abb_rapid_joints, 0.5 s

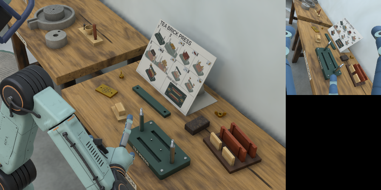R joints 52 6 124 64 110 -57, 296 -53 1167, 32 94 -14, 95 -32 2, 142, tips 0 -82 147, 71 41 147, -71 41 147. Torso joints 227. Base. Camera 88 -913 2060, 25 73 -63, 94 -33 -1
MoveAbsJ [51.6,6.3,123.9,64.5,110.4,-56.6], vmax, fine, tool0;
g_MoveTo 142.1;
Set_thumb [0.0,-81.8,146.7];
Set_index [70.7,40.7,146.7];
Set_middle [-70.7,40.7,146.7];
Set_torso [226.6];
Set_base [0.0,0.0,0.0];

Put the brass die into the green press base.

MoveAbsJ [51.4,6.2,124.0,64.6,110.2,-56.5], vmax, fine, tool0;
Set_base [69.2,36.4,11.2];
